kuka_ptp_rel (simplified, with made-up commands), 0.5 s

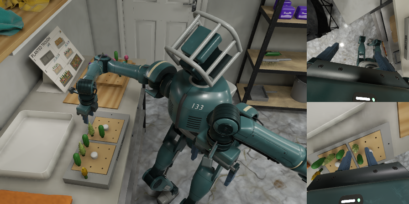R joints 86 71 -71 117 -92 111 -74, 384 -352 164, 0 -18 -98, -87 -48 8, 41. L joints 138 59 -95 111 -52 114 -120, 320 260 352, 0 0 -100, 0 -100 0, 110. Torso joints 362. Base. Camera 727 416 960, -54 -53 -66, -71 70 2

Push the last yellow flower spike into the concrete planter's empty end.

R: PTP_REL {A1 -1.81, A2 22.19, A3 2.57, A4 8.14, A5 3.37, A6 -3.51, A7 -6.97}
